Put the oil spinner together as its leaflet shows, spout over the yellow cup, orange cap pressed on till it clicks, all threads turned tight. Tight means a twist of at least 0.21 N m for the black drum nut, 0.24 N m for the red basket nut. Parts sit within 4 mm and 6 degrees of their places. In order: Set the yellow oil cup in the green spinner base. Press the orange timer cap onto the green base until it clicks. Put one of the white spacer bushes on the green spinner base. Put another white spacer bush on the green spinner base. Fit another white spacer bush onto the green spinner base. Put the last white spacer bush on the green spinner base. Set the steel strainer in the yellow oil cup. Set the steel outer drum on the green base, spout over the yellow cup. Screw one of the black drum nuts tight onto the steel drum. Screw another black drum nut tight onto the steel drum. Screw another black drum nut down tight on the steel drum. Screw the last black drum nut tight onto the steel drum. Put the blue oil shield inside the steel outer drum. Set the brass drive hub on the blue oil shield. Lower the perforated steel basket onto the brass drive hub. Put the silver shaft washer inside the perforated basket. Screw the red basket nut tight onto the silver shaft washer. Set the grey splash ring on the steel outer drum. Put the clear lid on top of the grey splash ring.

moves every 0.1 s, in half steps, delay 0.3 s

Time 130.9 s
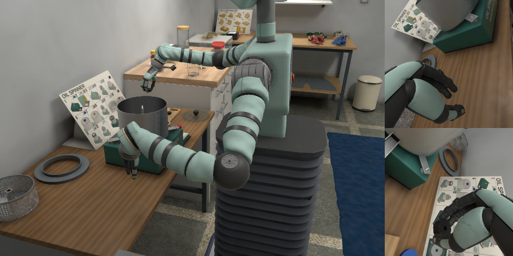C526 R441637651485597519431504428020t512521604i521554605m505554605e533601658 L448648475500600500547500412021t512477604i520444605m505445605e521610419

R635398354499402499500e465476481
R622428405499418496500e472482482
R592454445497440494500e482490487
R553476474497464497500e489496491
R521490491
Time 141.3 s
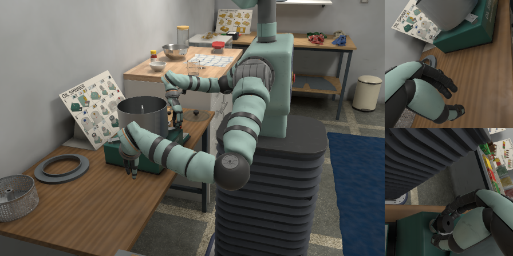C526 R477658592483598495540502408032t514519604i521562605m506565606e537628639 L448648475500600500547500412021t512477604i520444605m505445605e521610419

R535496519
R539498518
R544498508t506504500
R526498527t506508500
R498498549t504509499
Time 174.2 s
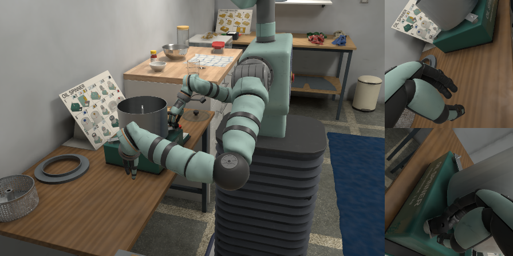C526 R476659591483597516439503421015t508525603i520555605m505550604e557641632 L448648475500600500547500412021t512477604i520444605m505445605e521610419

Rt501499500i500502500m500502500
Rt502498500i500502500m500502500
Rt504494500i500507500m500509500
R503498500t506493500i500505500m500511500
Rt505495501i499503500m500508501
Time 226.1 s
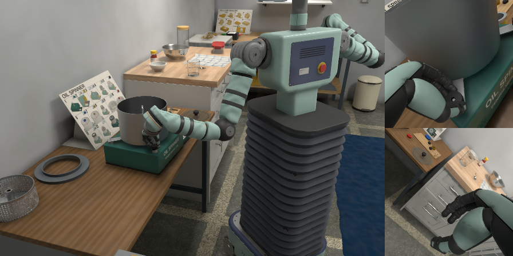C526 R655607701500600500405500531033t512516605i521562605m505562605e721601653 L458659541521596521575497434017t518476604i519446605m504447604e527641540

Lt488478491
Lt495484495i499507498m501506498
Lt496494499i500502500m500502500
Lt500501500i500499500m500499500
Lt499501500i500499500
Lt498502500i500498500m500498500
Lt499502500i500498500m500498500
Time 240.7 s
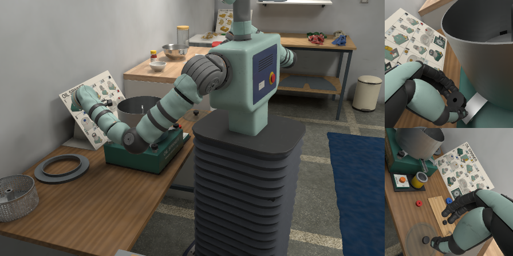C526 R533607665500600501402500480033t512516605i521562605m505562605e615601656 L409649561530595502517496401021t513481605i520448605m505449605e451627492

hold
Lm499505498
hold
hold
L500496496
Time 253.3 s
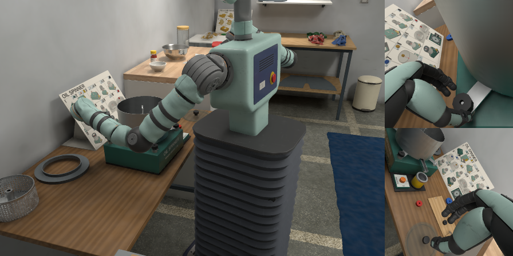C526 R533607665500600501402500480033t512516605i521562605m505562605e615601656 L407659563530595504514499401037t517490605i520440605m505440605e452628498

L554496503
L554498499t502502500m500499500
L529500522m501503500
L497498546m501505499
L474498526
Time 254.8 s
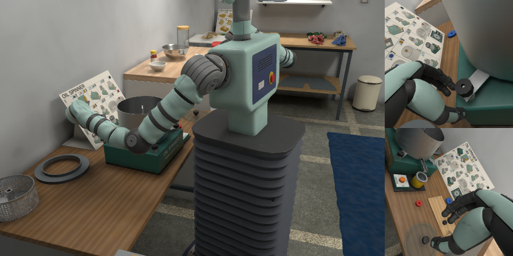C526 R532607665500600500402500480033t512516605i521562605m505562605e615601656 L405659558529595504514500401029t512481605i520439605m505440605e453629494

L497500546e489496547
L476500529
L466498494
L461498490
L456498499t492499500
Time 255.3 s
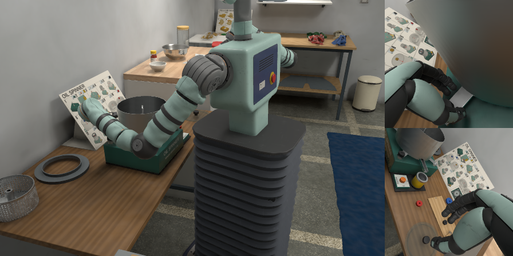C526 R533607664500600501402500480033t512516605i521562605m505562605e615601656 L413659563529596504514500401029t512482605i520440605m505440605e457633495

L461496476
L475498444t482493500
L504500464t486492499
L536498498t494497499
L556496505t498500500
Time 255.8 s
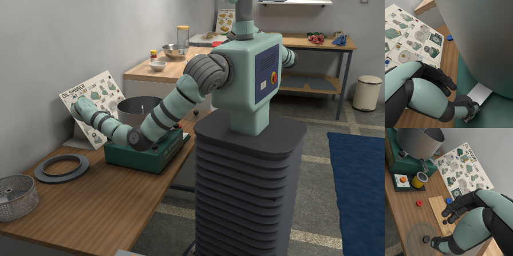C526 R534607665500600501402500480033t512516605i521562605m505562605e615601656 L407659564530595504514500401036t532488604i520440605m505440605e452629497

L562494500t500501500e531526484
L535496520t501501500
L497500546
L472500526
L467500490
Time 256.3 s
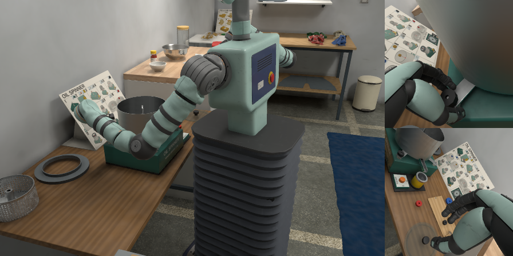C526 R532607665500600500402500480033t512516605i521562605m505562605e615601656 L411659559529596504514500401031t511481604i520439606m505436606e458633491

L477498481
L487496485t492502501
Lt487504501
Lt485504500
L492498496t484502500
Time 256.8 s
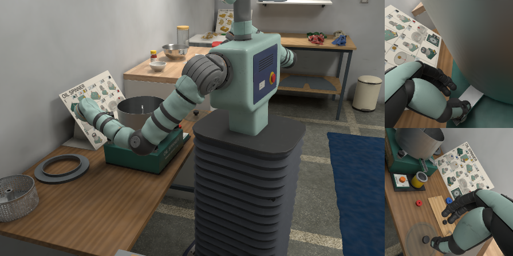C526 R533607665500600500402500480033t512516605i521562605m505562605e615601656 L410659564530595504514499401027t523479604i520440605m505440605e455631496

L482498507t488498499
L471496514t493496499
L477494485t497495499
L493496447t504497500
L518496461t506499500
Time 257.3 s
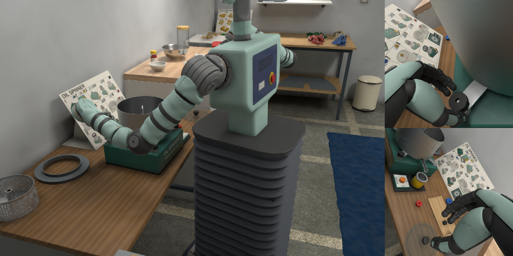C526 R533607664500600501402500480033t512516605i521562605m505562605e615601656 L407659563530595504514499401033t508486605i520440605m505440605e453630497

L540496496t506500500e525520489
L552500505t504500500
L554498499
L531498520
L497500546m500506499
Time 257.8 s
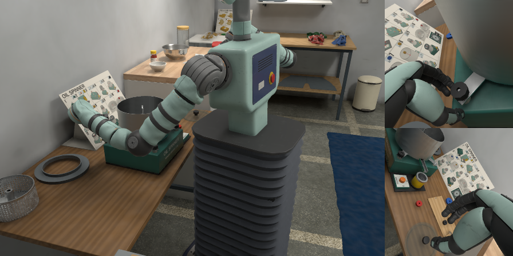C526 R533607664500600501402500480033t512516605i521562605m505562605e615601656 L407659558529596504514500401031t511481604i519436606m505440605e455631493

L476498527
L466498492m500501500
L460498492m500499500
L458496503t492504500i500498500m500497500
L483498491t487505501
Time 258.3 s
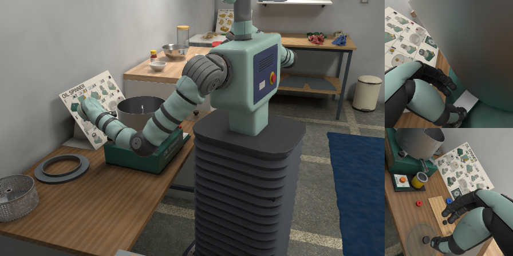C526 R533607665500600501402500480033t512516605i521562605m505562605e615601656 L413659564529596504514500401030t513482604i520440605m505440605e456632496

L512504471t482502501e517516479
L516508473498494500500t481502501
L507510484498484500500t482508501
L503508490498478502500t481511502
L500508492498474502500t479513501
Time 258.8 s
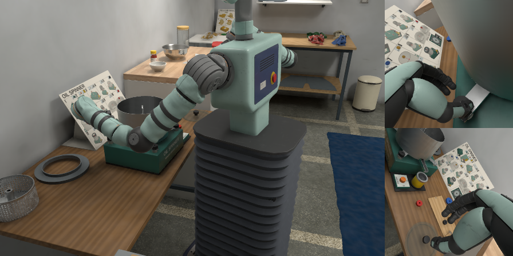C526 R534607665500600501402500480033t512516605i521562605m505562605e615601656 L408658562530595504514500401027t525478603i520438605m505438605e454630496

L498510492500476500500t477514500
L497510490500482500500t477514499
Lt478515499
Lt481514498
Lt506500501
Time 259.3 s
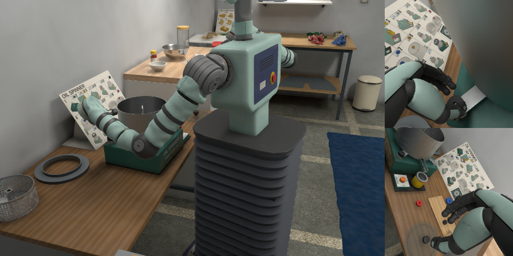C526 R534607665500600500402500480033t512516605i521562605m505562605e615601656 L409657562529595508534498406027t517477603i520438605m505438605e458633493

L504496500t515494502
Lt515497502i500503500m500502500
L504494500t508493501i500505500m500505500
L502492500t503494500i500505500m500505500
Li500506500m500505500
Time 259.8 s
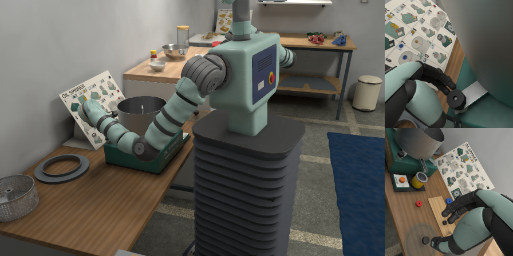C526 R533607665500600501402500480033t512516605i521562605m505562605e615601656 L409659560528596509538497407038t504489604i520438605m505438605e459634492

Lt501494500i500506500m500505500
Lt501495500i500506500m500505500
Lt501500500i500501500m500505500
Lt501492498i499504498m500504498
L502498498t502482495i498508497m500507496
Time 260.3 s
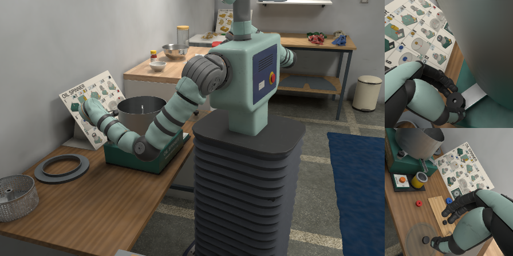C526 R533607665500600501402500480033t512516605i521562605m505562605e615601656 L409658561528596509538498407024t512481605i520446606m505444605e459634492

L502498498500506500500t502474491i498512495m499511494
L502496498500516500500i498511496
L500496500500526500500i498512496
L500496500500532500500
L500496500500532500500
L500496500500534500500
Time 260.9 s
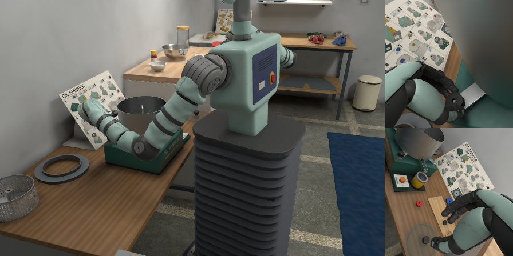C526 R533607665500600501402500480033t512516605i521562605m505562605e615601656 L409658561529596507532497405019t513479604i520448605m505446605e458634492

L500494500500534500500
L502494500500534500500t497477492i499512496m501509497e478480527
L502494500500536500500
L502496500500536500500t494476492
L502496500500534502500
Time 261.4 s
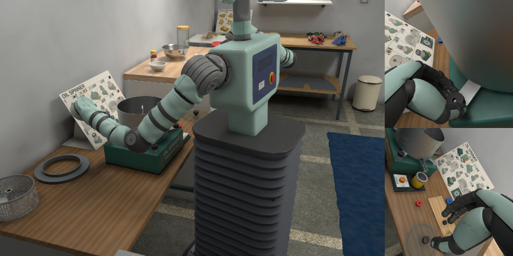C526 R533607665500600501402500480033t512516605i521562605m505562605e615601656 L409658561530596498501498400019t517479604i519448605m504448604e452628496

L502494500498534502500
L500494500498536500500t492476491i498511496
L500496500500536500500
L502496500500536500500
L500496500498536500500
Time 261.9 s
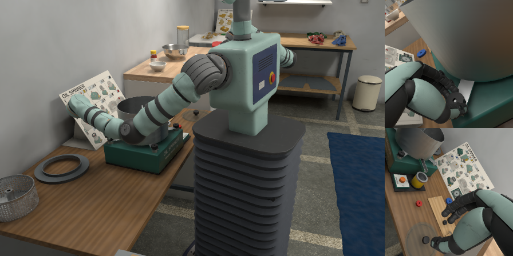C526 R533607665500600501402500480033t512516605i521562605m505562605e615601656 L409658561527596489469497405018t518479605i520448605m505447605e446623503

L500496500498534500500t490476491
L500496500500532500500
L500496500500528500500
L500494500498522500500t488476491i499510497
hold
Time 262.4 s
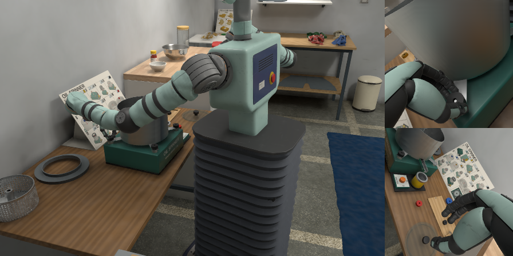C526 R533607665500600501402500480033t512516605i521562605m505562605e615601656 L410658561522596481440498420019t518479605i520448605m505447605e442616510

hold
hold
L500498498500500500500
hold
hold
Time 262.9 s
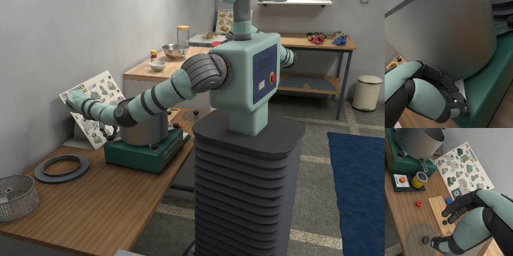C526 R533607665500600501402500480033t512516605i521562605m505562605e615601656 L410658561519596478429498429019t519479605i521448605m505447605e441613514

hold
L500498498500500500500
hold
hold
hold
Lt494482495i499508498m500507498
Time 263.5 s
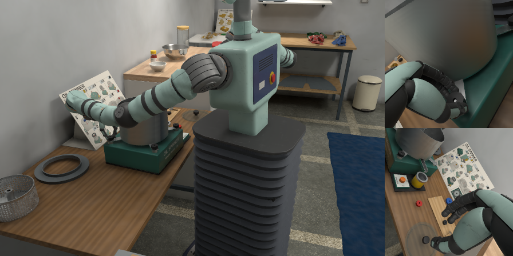C526 R533607665500600501402500480033t512516605i521562605m505562605e615601656 L410658561520596479430499428018t518478605i521448605m505447605e441614514

Lt496494498i500503499m500502499
Lt500501500i500499500m500499500
Li500499500m500498500
Lt499502500i499498500m500498500
Lt499502500i500498500m500497500
Lt498505500i500493500m500494501
Lt495505500i500492500m500494501
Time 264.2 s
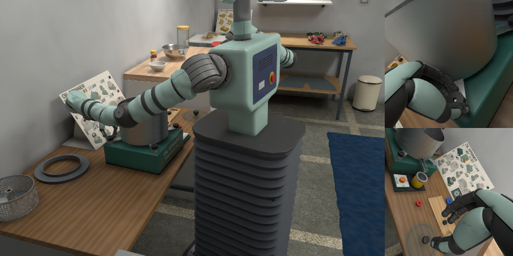C526 R533607665500600500402500480033t512516605i521562605m505562605e615601656 L410659561520596479430498428022t520480605i521446606m505446605e441614514

Lt495502500i499494500
Lt496500500m501497500
hold
Lt498499500
hold
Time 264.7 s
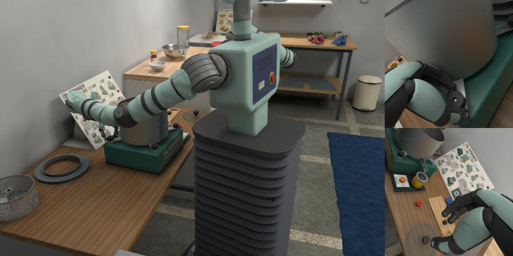C526 R533607665500600501402500480033t512516605i521562605m505562605e615601656 L410659561520596478430498429034t514485605i520438606m505439605e441614514

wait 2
L500496498498496502500
L500494498498486502500
L500494498500476500500
L500496496500468500500
L500496494500466500500
L500496494502466500500
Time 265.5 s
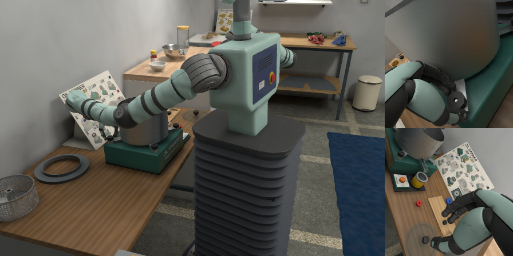C526 R533607665500600500402500480033t512516605i521562605m505562605e615601656 L409658561520596478434497425034t513484605i520437606m506438605e441614513

L500498496502466500500
L500498496500466500500
L500498496500466498500
L500498496502466500500
L500498498502466500500
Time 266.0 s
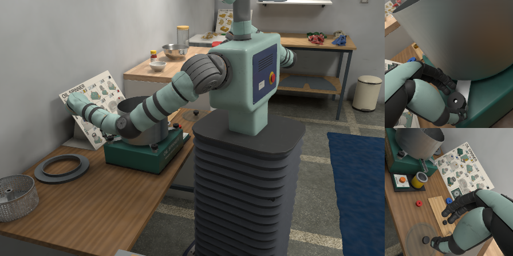C526 R533607665500600500402500480033t512516605i521562605m505562605e615601656 L409658561525596486460497408034t513484605i520437606m506438605e444620504

L500498498500466500500
L500498496500466500500e523522483
L502498496500466500500
L502498496500468500500
L500498496500468500500
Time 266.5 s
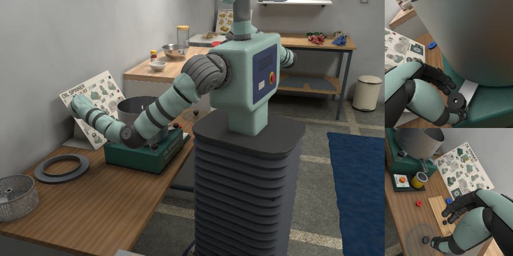C526 R533607665500600500402500480033t512516605i521562605m505562605e615601656 L409658561529596495493497400034t513484605i520437606m506438605e449626497

L500496496502468500500
L502496496502468500500
L502498496500474500500
L502498498500484500500
L500498500500492500500
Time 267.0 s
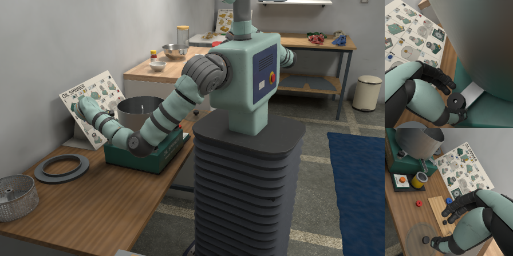C526 R533607665500600500402500480033t512516605i521562605m505562605e615601656 L409658561529596505524497403034t513484605i520437606m506438605e455631491

L500498498
hold
hold
hold
hold
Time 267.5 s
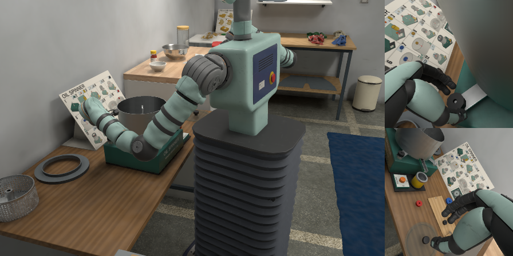C526 R533607665500600501402500480033t512516605i521562605m505562605e615601656 L409658561528596509538497408034t513484605i520437606m506438605e458633490

L502498498
L502500498
hold
L502498498
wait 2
Lt500494500i500506500m500505500
L498498498
Lt500494500i500507500m500505500
Lt500500499i500507500m500505500
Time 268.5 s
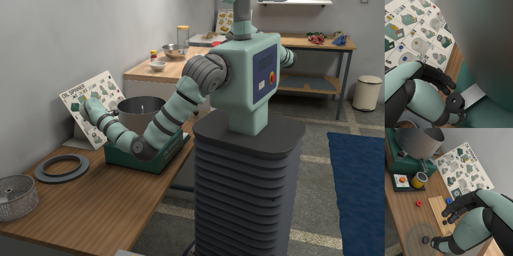C526 R533607665500600501402500480033t512516605i521562605m505562605e615601656 L409658561528596508538497408034t513484605i520437606m506438605e458633489

Li500507500m500505500
Li500503500m500505500
Lt500493499i499504499m500502499
Lt501483496i499507497m499505497
L502496498500508500500t502475493i498511496m499508496
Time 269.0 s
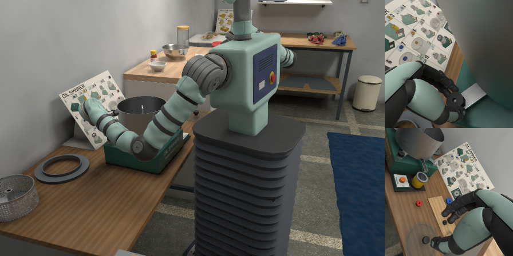C526 R533607665500600501402500480033t512516605i521562605m505562605e615601656 L409658561528596509538497408023t513481604i520446606m506445606e458633490

L500496498500518500500t502475492i498511496m499510496
L500496500502526500500i498512496e483490517
L500496500502532500500t501476492m500510496
L500496500500534500500
L500496500500534500500t498476491
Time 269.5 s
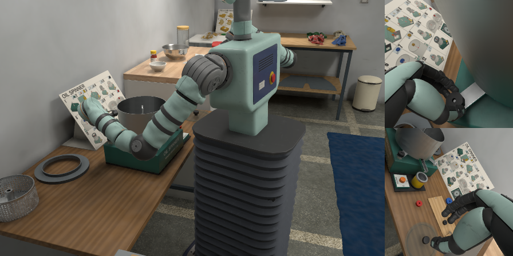C526 R533607665500600501402500480033t512516605i521562605m505562605e615601656 L409658561528596507534497406019t513478604i520448606m505446605e457632490

L502496500500534500500
L502496500500536500500
L502496500498536500500t493476491
L502494500498536500500
L502494498500536500500t489476491i498513495m501508497
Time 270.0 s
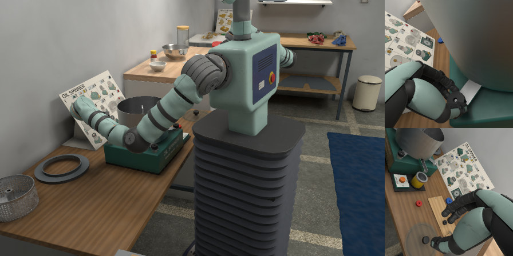C526 R533607665500600501402500480033t512516605i521562605m505562605e615601656 L409658561529596498501498400019t519478605i521448606m504447604e451627495

L502494498500536500500
L502496498500536500500t487476491
L502496498498536500500
L500494500498536500500t486477491
L496494502500536500500i498509497
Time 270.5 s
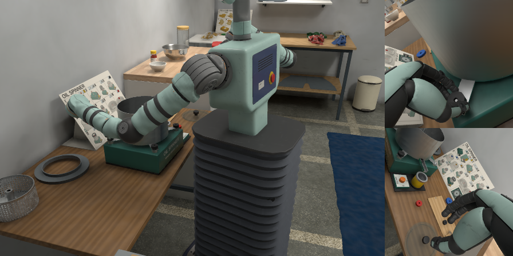C526 R533607665500600500402500480033t512516605i521562605m505562605e615601656 L409658561527596489469498405019t522478604i520447606m504448604e445621502

L494494502500534500500
L494494502498532500500t496479492i498510496m500510496
L494496504498526500500
L496500502500520500500
L496498500
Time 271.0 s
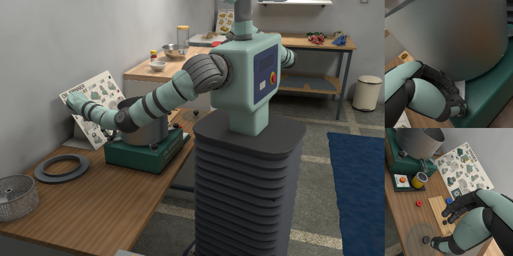C526 R533607665500600501402500480033t512516605i521562605m505562605e615601656 L410658560522596481440498420014t521475604i521450605m505446605e442616509

hold
hold
L498498498
hold
hold
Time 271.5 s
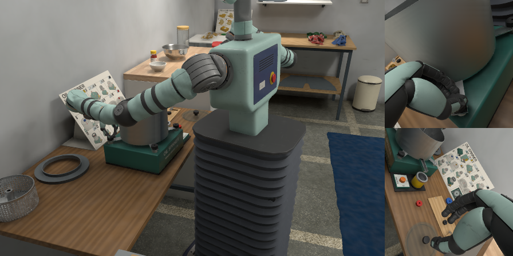C526 R533607665500600501402500480033t512516605i521562605m505562605e615601656 L410658561519596478429498430010t524470602i521449605m506447605e440612514

hold
Lt493486495i497509497m499508496
Lt492495498i498503498m499503498
Lt490507501i500493500m500495500
Lt490513502i500489500m500491500
Lt488515503i500489501m500491501
Lt487516502i500494500
Lt488513501m500498500
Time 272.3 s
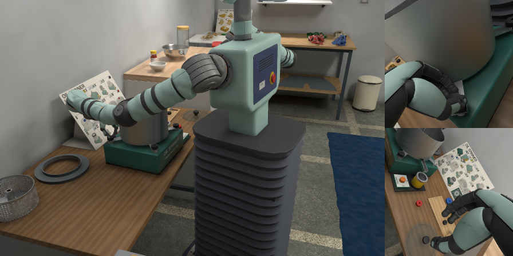C526 R533607665500600501402500480033t512516605i521562605m505562605e615601656 L410658561519596477429498430011t524470602i520447605m505446604e440613513

Lt493506500
Lt500499500
Lt503496500
Lt504495500
hold
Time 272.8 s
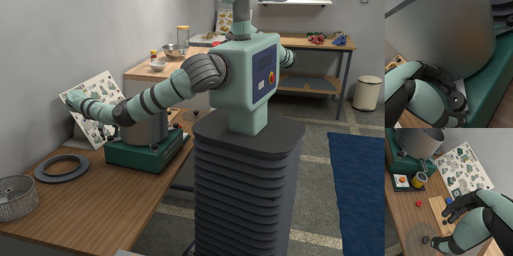C526 R533607665500600500402500480033t512516605i521562605m505562605e615601656 L409658561519596477429498430038t509488604i520438605m505437605e440613513

hold
L500498498500492500500
L498496498500482500500
L498496498500474500500
L500496496500470500500
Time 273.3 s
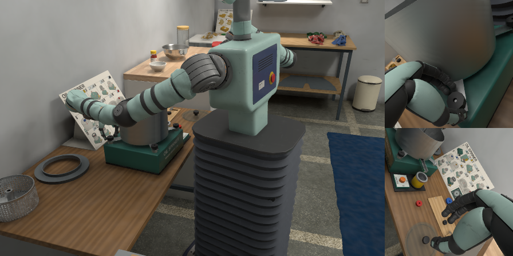C526 R533607665500600500402500480033t512516605i521562605m505562605e615601656 L410658561519596478429498429034t513484605i520438605m505437605e440613513

L502496496500466500500
L502498496502466500500
L500498496502466500500
L500498496500466500500
L500498496500466500500
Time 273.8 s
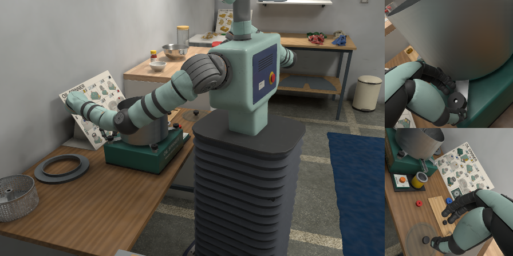C526 R533607665500600500402500480033t512516605i521562605m505562605e615601656 L409658561524595483451497413034t513483605i520438605m505437605e442617507

L500498496500466500500
L500498496500466500500
L500498496502466500500
L502498496502466500500e523524481
L502498498500466500500
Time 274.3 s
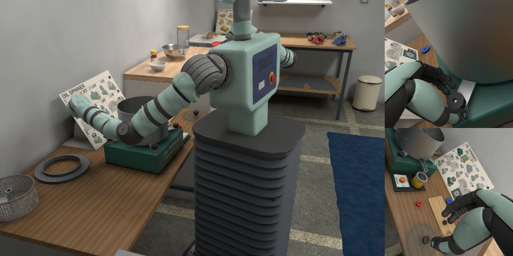C526 R533607665500600500402500480033t512516605i521562605m505562605e615601656 L409658561528596492482497402034t513483605i520438605m505437605e446622498

L502498498500466500500
L500496496502468500500
L500498496502468500500
L502498496500470500500
L502498496500476500500
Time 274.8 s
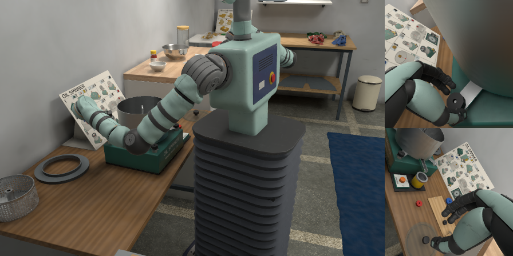C526 R533607665500600500402500480033t512516605i521562605m505562605e615601656 L409658561529596502515497401034t513483605i520438605m505437605e452628492

L500498498500482500500
L500498498500490500500
hold
hold
Lt500495500i500504500m500504500
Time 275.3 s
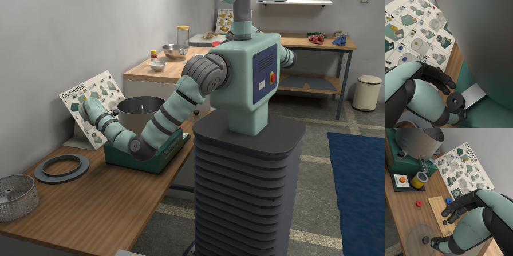C526 R533607665500600501402500480033t512516605i521562605m505562605e615601656 L409658561528596509538497407034t513483605i520438605m505437605e457631488

hold
Lt500495500i500504500m500504500
Lt500501500i500504500m500504500
Li500504500m500504500
Li500504500m500504500
Li500504500m500502500
Li500504500m500499500
